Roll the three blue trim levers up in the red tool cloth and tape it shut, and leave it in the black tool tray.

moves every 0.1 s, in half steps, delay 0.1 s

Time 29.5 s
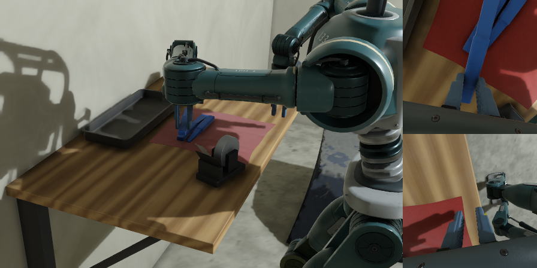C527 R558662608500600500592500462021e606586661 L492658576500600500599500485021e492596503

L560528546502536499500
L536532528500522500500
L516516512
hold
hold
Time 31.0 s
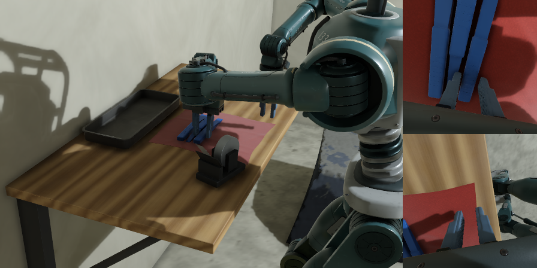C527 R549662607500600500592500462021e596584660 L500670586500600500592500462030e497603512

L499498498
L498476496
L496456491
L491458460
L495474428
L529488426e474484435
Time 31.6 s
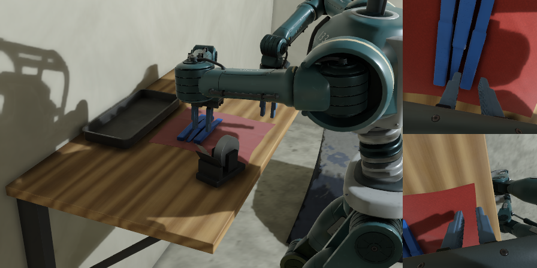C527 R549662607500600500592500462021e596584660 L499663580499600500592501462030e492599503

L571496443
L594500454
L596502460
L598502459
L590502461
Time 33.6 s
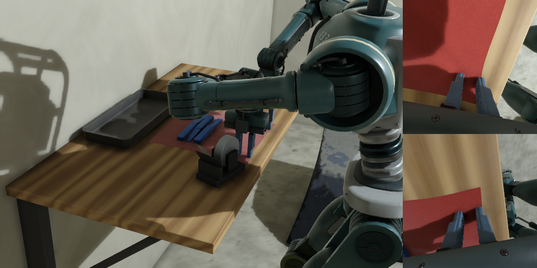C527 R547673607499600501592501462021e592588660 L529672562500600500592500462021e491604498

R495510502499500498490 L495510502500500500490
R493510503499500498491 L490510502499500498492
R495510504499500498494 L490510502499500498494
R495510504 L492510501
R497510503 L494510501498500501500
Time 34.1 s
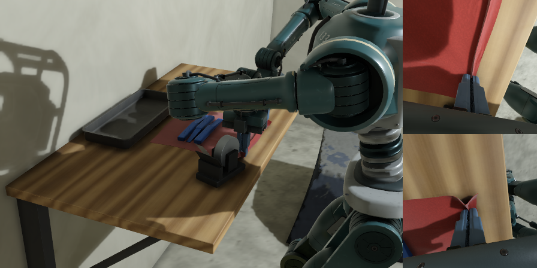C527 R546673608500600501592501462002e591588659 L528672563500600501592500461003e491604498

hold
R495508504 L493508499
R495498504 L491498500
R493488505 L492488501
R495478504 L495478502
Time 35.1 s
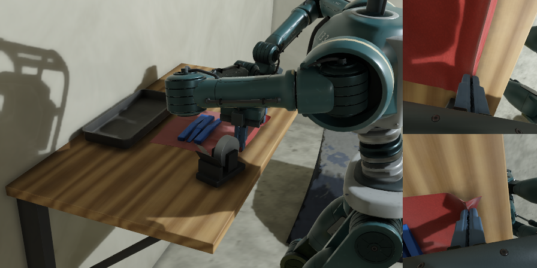C527 R544668609500600500592500462002e592586659 L526668563500600500592500462002e491602497

R458462519494500485500e473474492 L458462519493500484500
R441468524494500485500 L441468524494500485500
R438484527496500491500 L435486526496500491500
R434496529497500493500 L432496530498500495500
R432500530498500495500 L432500530498500495500
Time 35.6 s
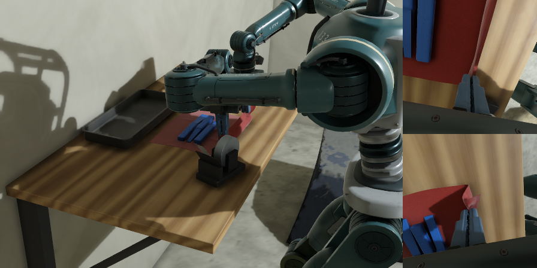C527 R529662615511599495592488462002e582583657 L511662569511599496592488462002e491600498

R432502530498500495500 L430502529498500495500
R434504529499500494500 L431502528498500495500
R436508528 L434508529e511496535
R443516525e458508479 L441514526
R452524521501500502500e465506480 L450522520502500504500
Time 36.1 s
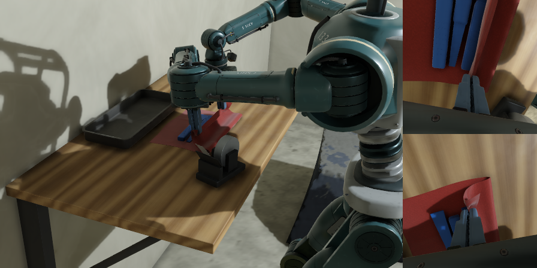C527 R512664622515599494591484462002e570585651 L493663577515599494591483462002e493600506

R465528515502500505525e477514488 L464528513502500505525
R484518507e494508496 L484520507
R502506499e503498501 L501506502
R511500495e509498505 L513500494
R513496494e510500507 L513494494
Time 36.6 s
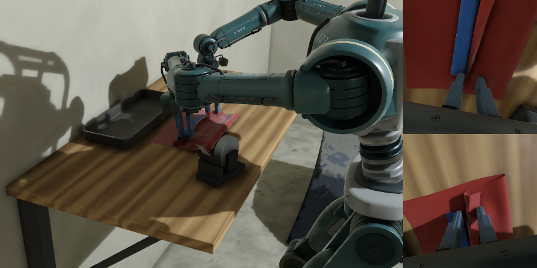C527 R508667624513599495591486462027e567586650 L489667578513599495591486462027e494602507

R511500495e506500504 L509500496
R502500499 L502502499
R482500508502500505500 L482502508502500505500
R462498517505500511500 L462498517505500511500
R454500520504500509500 L454500520504500509500
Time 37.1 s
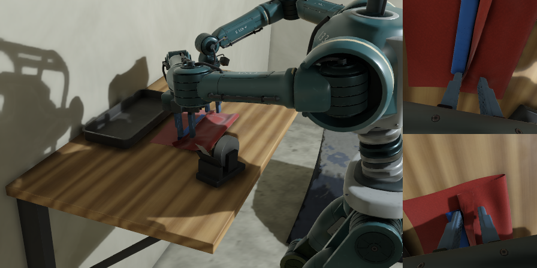C527 R506667625509600497592490462027e567586650 L487667579509600497592490461027e494601508

R452498521503500507500 L452498521503500507500
R450492520503500507500 L451490522503500507500
R448486521503500507494 L449482523504500509494
R447480523503500507500 L445478524504500509500
R449480523503500507500 L447480523503500507500
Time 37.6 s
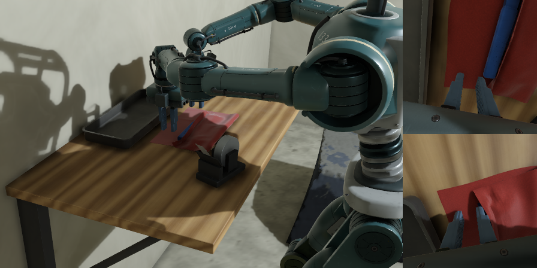C527 R492664631502600499592498461021e561587645 L473664585502600500592498461021e498599516

R469488514502500505500 L469488514
R491496504 L491496504
hold
hold
L532502499500500504500
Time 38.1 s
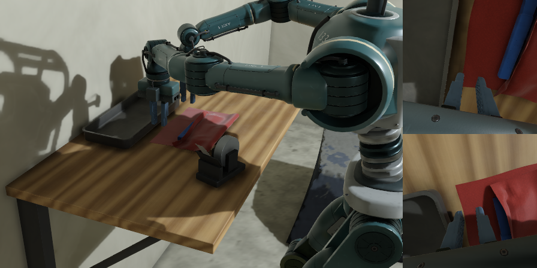C527 R488662632500600500592500461021e559587644 L469662587501600500592500461021e500599519

L569504498501500508500e474492457
L583504494504500509500e474490457
L583504494505500507500e483494470
L582506497503500507500e491498480
L576510495503500507500e495500493
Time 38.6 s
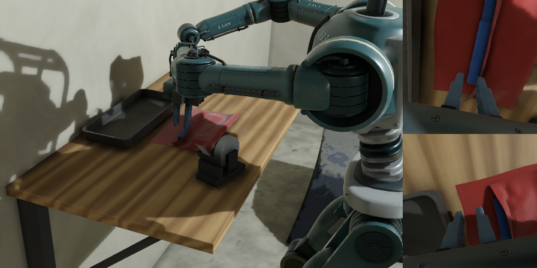C527 R488662632500600500592500461021e559587644 L487663586493600503592507461021e495597511

L552524494
L521534497
L493526505
L474508511499500498500
L476504510495500489500
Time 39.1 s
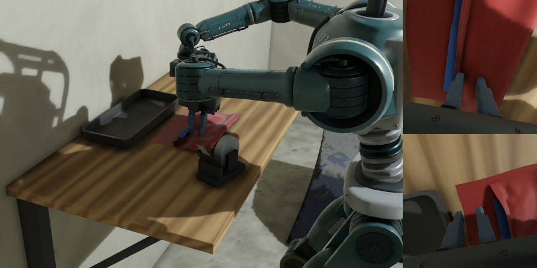C527 R488662632500600501592500461021e559587644 L494668587491599504592510462022e495599510

L484506507492500482500
L484504507494500487500
L479500507
L469488505
L459474505
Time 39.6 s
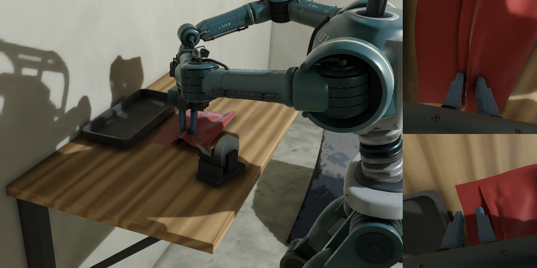C527 R488662632500600501592500461021e559587644 L488668589500600500592500462021e498601515

L444472501
L435480496
L429486492
L433488492
L458492494
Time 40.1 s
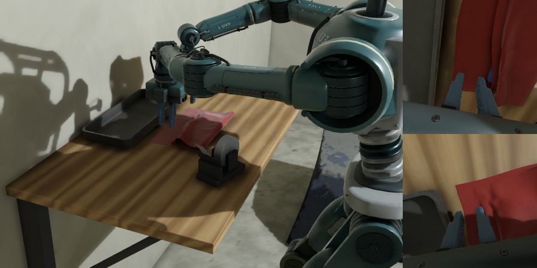C527 R488662632500600501592500461021e559587644 L470662587500600500592500461021e499599518

hold
L497500499
hold
R500504500 L500504500
R500520500 L503522501e503504503
R500538500 L506538499
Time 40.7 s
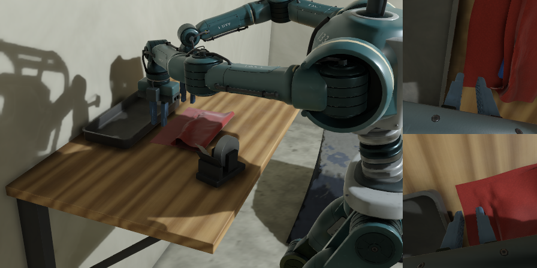C527 R488663632500600500592500461021e559588644 L469663587500600500592500461021e500599519

R498542501 L505542498
R500536500 L504536498
R500528500 L502530499
R500524500500500500494 L500522500500500500493
R503514501 L502512499
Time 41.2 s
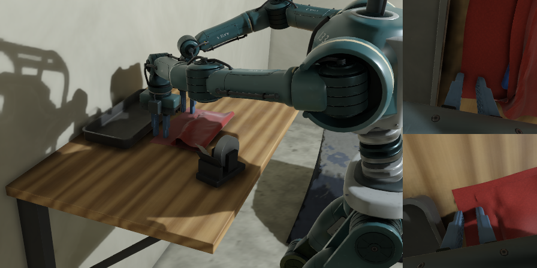C527 R488672632500600500592500461021e557592643 L470672587500600500592500462021e501604520

R506514499500500500490 L504510498500500500490
R508514499 L505510498499500498493
R508514499500500500495 L507510497499500498495
R508514499499500498495
R504514500 L504510498
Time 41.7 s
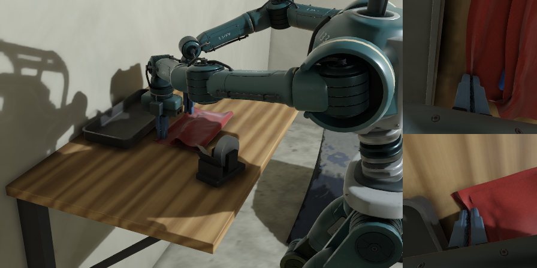C527 R489672632500600501592501462002e558592643 L471672586500600501592500461003e500604518

hold
R506514499 L504508498
R508504499 L505500496
R508494499e506486504 L507488495e493500494
R506484499 L505478498500500500495e491484489
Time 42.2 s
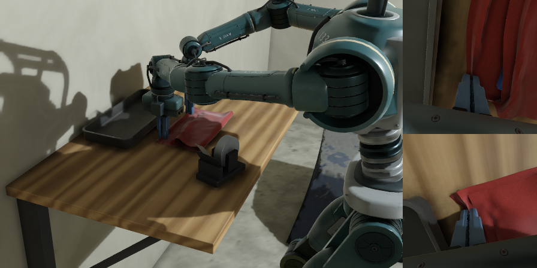C527 R489672631500600500592500462002e559592644 L472672586500600500592500461003e500604517

R505476498 L505476498
R504484498 L501484497
hold
hold
R500500500
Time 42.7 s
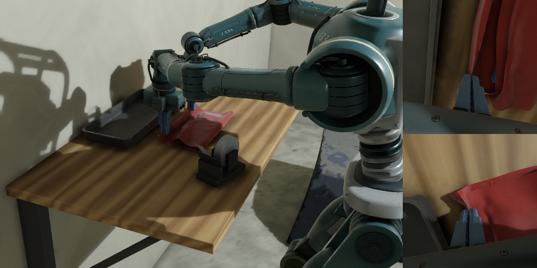C527 R491668631500600500592500461002e560589645 L472668585500600500592500461002e498601515

hold
hold
R517492495502500505500 L515492494501500506500
R534484487505500511500 L529484487503500512500
R540482482505500511500 L537484484505500511500
R540488482504500509500 L537490484506500508500
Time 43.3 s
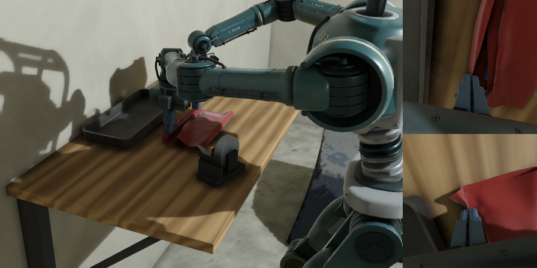C527 R496666629494600503592507462002e567586649 L478666583494600502592507461002e494599509

R538500483504500509500 L535502485504500509500
R535508485505500511525 L531508486504500509525
R522508490 L520506491502500505500
hold
R500500500
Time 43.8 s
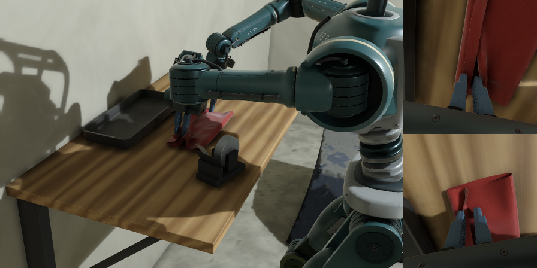C527 R503666626487599506591514462019e573585653 L484666581488599506591514462016e492598503

L498500501500500500500
hold
hold
R498500501 L498500501
R496500502 L496498502
R496498502e494492496 L496498502
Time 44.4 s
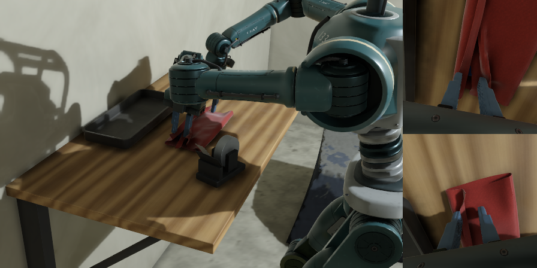C527 R503666626488599506591514462027e573585653 L484666581487599505591514462027e492598504

R500500500 L500500500e500492504
R522502490498500495500 L520502491497500493500
R545502482494500487533 L540500482494500487500
R549484492494500487500 L544486481495500489500
R540464511497500493500 L533464485498500495500
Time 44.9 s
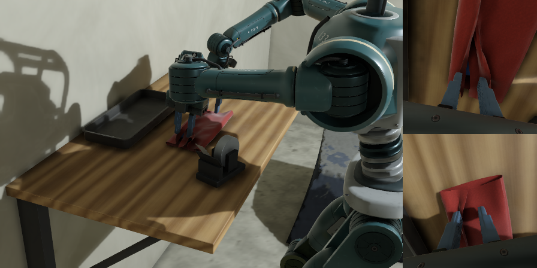C527 R508666624492600504592509462031e574584653 L488666579492600504592508461027e492598503

R538470556498500495500 L518442492498500496500
R540486596498500495500 L507426495499500498505
R540494616497500493500 L501422487499496498500
R539496608498500495500e533506510 L500428470500490496500e491460469
R525498566498500496500e527500506 L502444440501468488500
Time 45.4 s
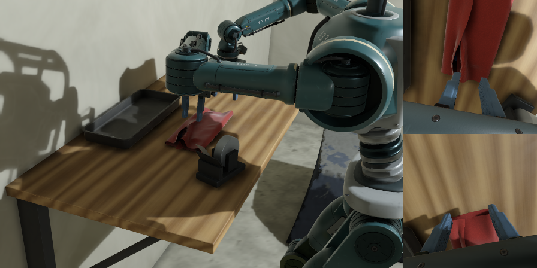C527 R520660645499600500592501461060e591583659 L493648575496600502593505463032e490588497

R509498525 L503460411505442481500
L503476394507432475500
L504486389507432475500
L505490388505434476500
L505488388505434476500e525506362
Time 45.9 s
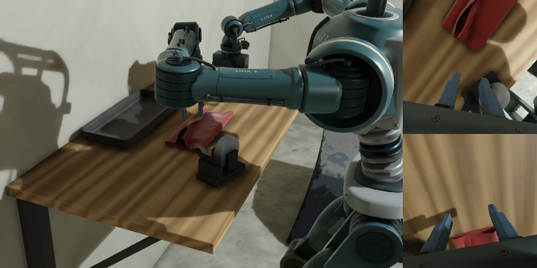C527 R522660650500600500592500462060e593583659 L493639550511599510598487516032e488589465

L504490389504434474500e534504365
L502488390504432474500e550504365
L502488390505434476500e566504368
L501488399506440478500
L501494438502464486500
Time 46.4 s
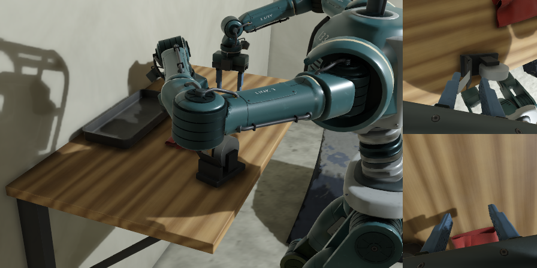C527 R522660650500600500592500461060e593582659 L494636519522594527566466567032e504590429

L500500480500488496500
hold
hold
R473502459500500500460
R445504419500500500460
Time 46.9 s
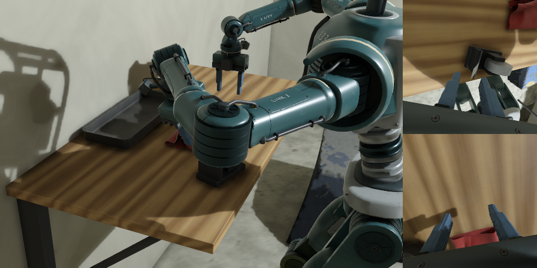C527 R521660650500600500592500461060e590582659 L495635514523593530557462573032e506590427

R432506405500500500460
R433506407500500500460
R433504407500500500460
R435506406
R433504407e418500449
